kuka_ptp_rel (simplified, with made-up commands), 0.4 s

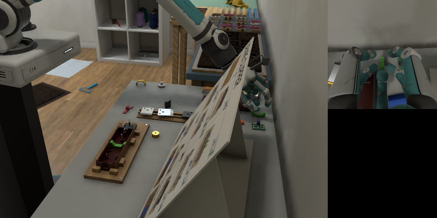R joints -20 57 77 -51 12 -154, 815 234 848, 63 5 -78, -58 -64 -51, 36, tips 0 -36 147, 35 -11 147, 12 17 147, 12 -17 93, -19 -6 147. Torso joints 670. Base. Camera 842 -751 1364, -30 81 -50, 94 34 0

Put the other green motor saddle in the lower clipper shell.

PTP_REL {A1 0.19, A2 2.01, A3 -2.34, A4 1.45, A5 0.11, A6 -1.62}
